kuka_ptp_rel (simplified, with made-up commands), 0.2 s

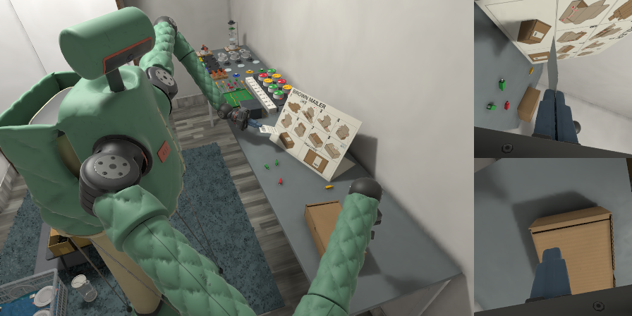R joints 67 44 -73 108 70 -92 -39, 756 -171 155, 9 1 -100, -98 -16 -9, 0. L joints 45 102 -100 126 -113 -41 91, 470 508 127, 85 -51 -14, 17 3 98, 0. Torso joints 732. Base. Camera 424 -737 989, -5 76 -65, 100 2 -5

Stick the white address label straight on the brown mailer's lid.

L: PTP_REL {A1 0.80, A2 -3.29, A3 0.87, A4 2.45, A5 7.12, A6 2.87, A7 -7.71}
L: GRIP(0.0)
